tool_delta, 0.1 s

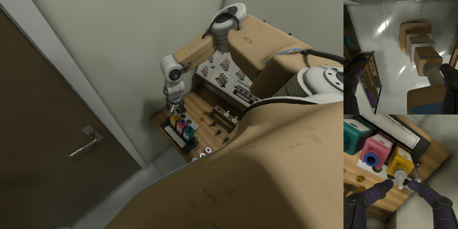R 23 563 415, 6 98 20, -94 -2 35, 23, tips 0 -20 146, 0 20 147. L -379 216 22, 12 98 -14, 77 0 64, 126, tips 0 75 146, 0 -74 147. Base. Head -40 55. Camera 1583, 0 82 57, 100 0 0

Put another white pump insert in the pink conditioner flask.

R495496479501501503500t500500500i500500500 L500500500
